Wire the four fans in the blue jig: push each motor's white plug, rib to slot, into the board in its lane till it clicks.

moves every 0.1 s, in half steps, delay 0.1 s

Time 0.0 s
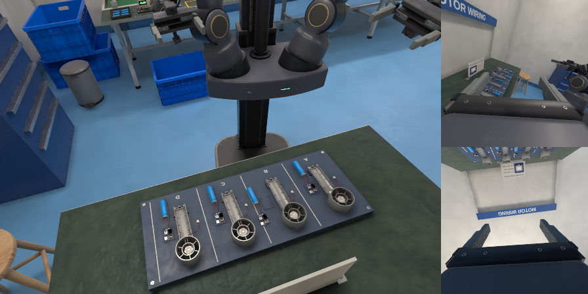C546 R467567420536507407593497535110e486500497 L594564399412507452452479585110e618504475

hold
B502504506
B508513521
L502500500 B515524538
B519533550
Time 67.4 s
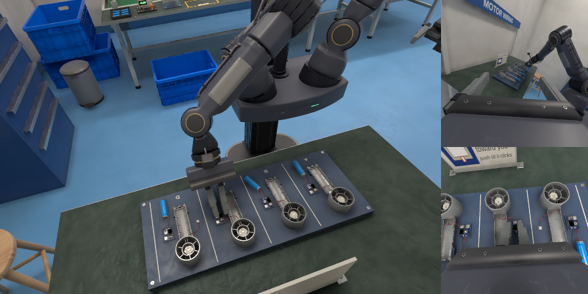C546 R488638325517581444404500471013e532546392 L633581406424507435435479573110e640522485

R498502506531500510500
R499502508531500510500
R497502508531500510500
R498502504533502511500
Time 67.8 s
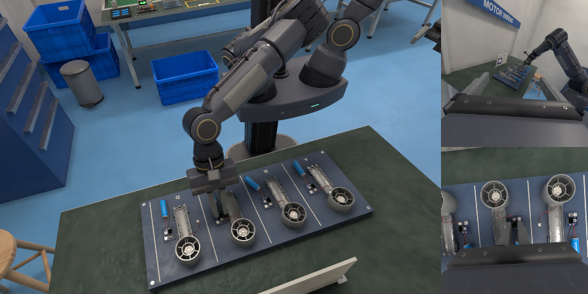C546 R488639327509594469404500471013e539553389 L633581405424507435435479573110e640522485

R498502500535502511500
R500502496537500511500e500554468
R502502494533500511500
R502502494522500506500
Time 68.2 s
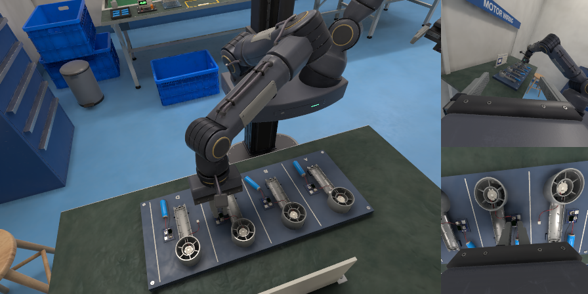C546 R488639326501600496404500471013e539564383 L633581405424507435435479573110e640522485

hold
R498498502
hold
hold
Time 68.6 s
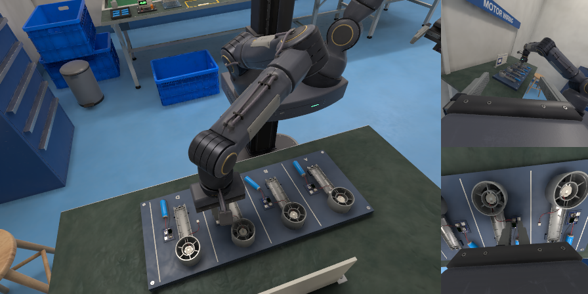C546 R488639325500600502404500471013e538565382 L632581406424507435435479573110e640522485

hold
hold
R500498502500500500494
hold
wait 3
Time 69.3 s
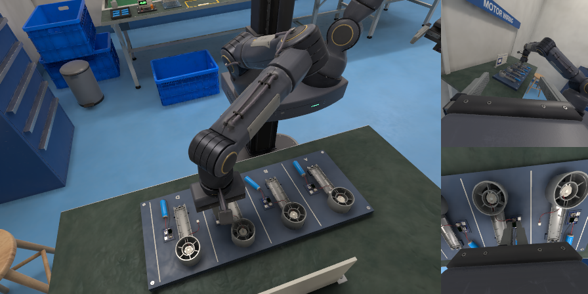C546 R488639325500600502404500471004e538565382 L633581405424507435435479573110e640522485

hold
R500500500
R500502500
R500510500
R500516500
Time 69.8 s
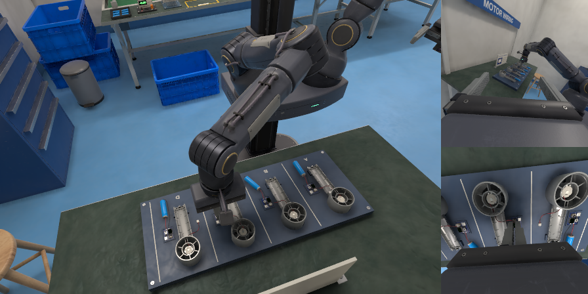C546 R488640325500600502404500471004e538565382 L633581406424507435435479573110e640522485

R500524500
R500534502
R500540502
hold
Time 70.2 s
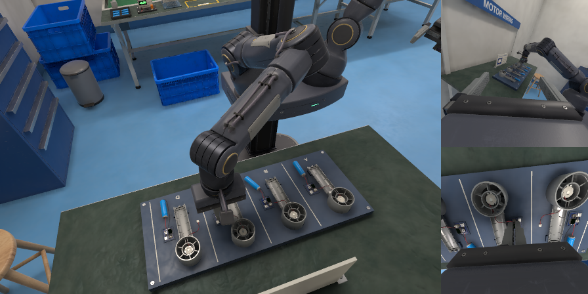C546 R488640325499600500404499471004e538565382 L633581406424507435435479573110e640522485

R500534502
R500522502
R500510502e504510498
R500500502e504506498
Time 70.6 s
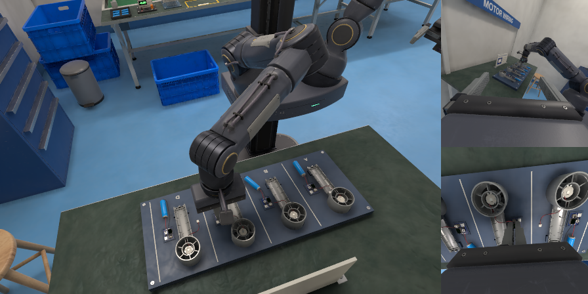C546 R488640325500600501404500471004e538565382 L633582406424507435435479573110e640522485

R500494502
hold
hold
hold
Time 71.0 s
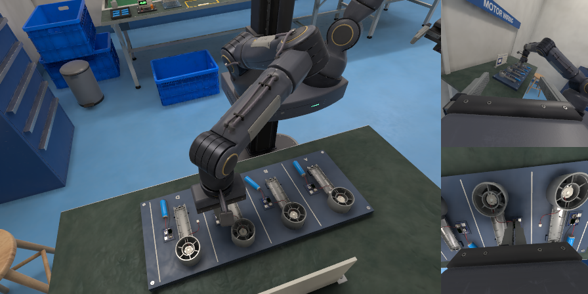C546 R488640325500600502404500471004e538565382 L633581405424507435435479573110e640522485

hold
R498496504498500500510
R496492506
R484490503502500500500
R470494498504500502500
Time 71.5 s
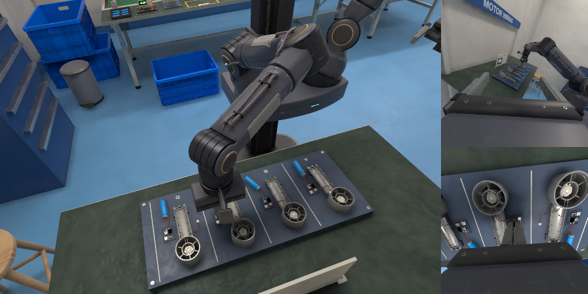C546 R488639326500600501404500471004e538564383 L633581405424507435435479573110e640522485

R451498486506500502500
R442500477508500503500e442530467
R452504478508500501500e448534472
R469508484
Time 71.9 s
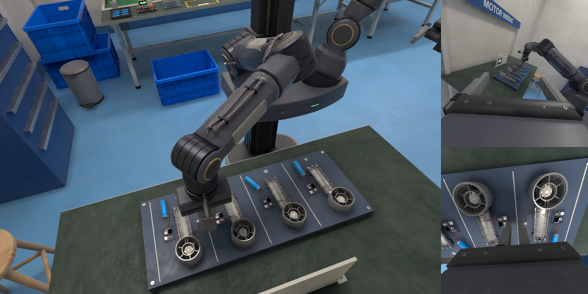C546 R477638322498600507404500471014e527569377 L632581405424507435435479573110e640522485

R486504493502500500500
R494500500
hold
hold
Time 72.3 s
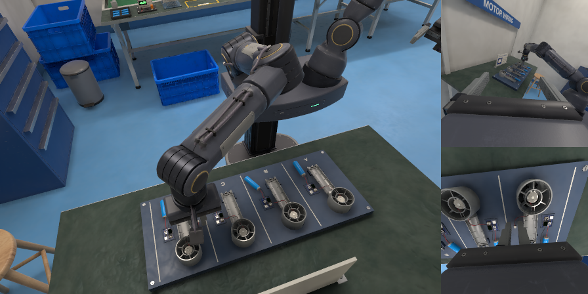C546 R474639320498600509404500471014e524571376 L632581405424507435435479573110e640522485

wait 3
R500508500
R500516498
R500514500
R500506502
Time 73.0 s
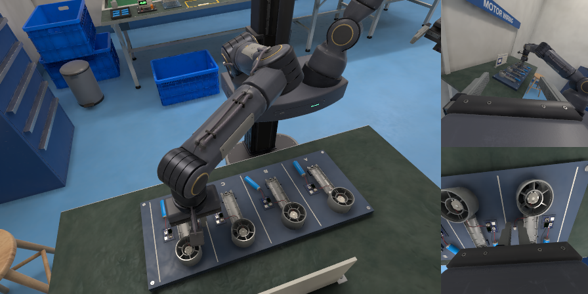C546 R474641320498600509404500471014e524572375 L632581405424507435435479573110e640522485

R502502502
hold
hold
R500500500500500500497
hold
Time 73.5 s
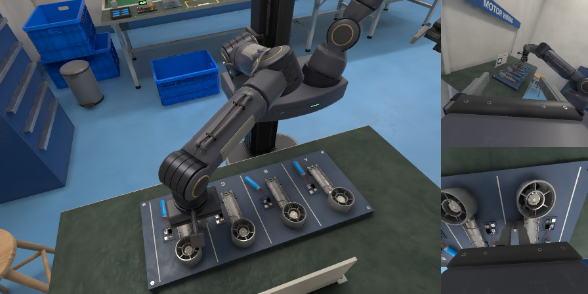C546 R474642320498600508404500471014e524572375 L632581405424507435435479573110e640522485

R500500502498500500496
hold
R500500502500500500497
hold
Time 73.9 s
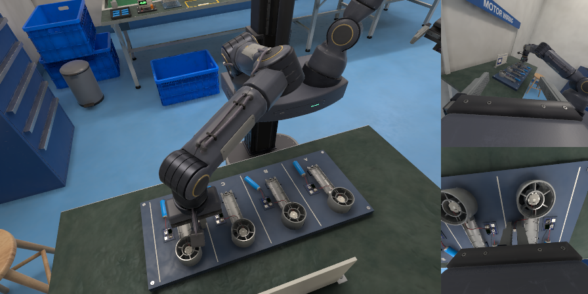C546 R474642320498600508404500471006e525572375 L632581405424507435435479573110e640522485

hold
hold
hold
R500500502500500500508
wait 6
R500492502494500498509
R500486502486498495500
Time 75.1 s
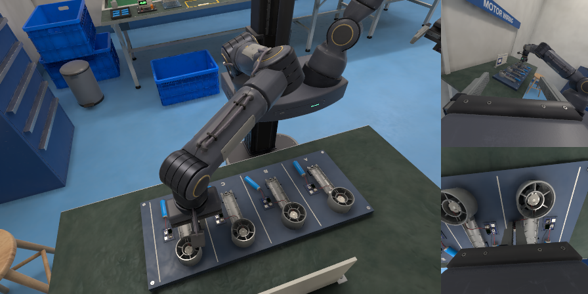C546 R474642320497600508404500471006e525572375 L632581405424507435435479573110e640522485

R494484504477498492500
R489486507471500492500
R485488507465502489500e504456522
R486490503463500489500e496458520
